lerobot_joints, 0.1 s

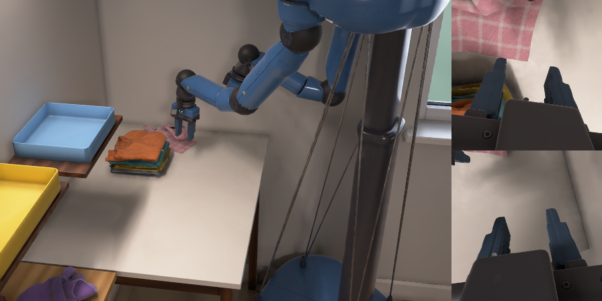R joints -22 0 120 -9 -100 8, 468 -94 186, 37 -2 -93, 18 -98 9, 44. L joints -22 32 57 -2 -86 -73, 592 13 75, 6 2 -100, -99 10 -6, 46. Torso joints 747. Base. Camera -522 1747 1232, 41 -76 -51, -88 -48 0
{"right_j1.pos": -22.4, "right_j2.pos": -0.1, "right_j3.pos": 119.9, "right_j4.pos": -9.2, "right_j5.pos": -99.8, "right_j6.pos": 7.6, "right_grip.pos": 46, "left_j1.pos": -22.5, "left_j2.pos": 31.7, "left_j3.pos": 56.9, "left_j4.pos": -2.2, "left_j5.pos": -85.7, "left_j6.pos": -72.9, "left_grip.pos": 49, "t1.pos": 747.0, "forward.pos": 0.0, "left.pos": 0.0, "turn_left.pos": 0.0}

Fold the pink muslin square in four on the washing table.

{"right_j1.pos": -22.4, "right_j2.pos": -0.1, "right_j3.pos": 119.9, "right_j4.pos": -9.2, "right_j5.pos": -99.8, "right_j6.pos": 7.6, "right_grip.pos": 46, "left_j1.pos": -22.6, "left_j2.pos": 33.0, "left_j3.pos": 51.4, "left_j4.pos": -2.2, "left_j5.pos": -81.9, "left_j6.pos": -72.7, "left_grip.pos": 49, "t1.pos": 747.0, "forward.pos": 0.0, "left.pos": 0.0, "turn_left.pos": 0.0}
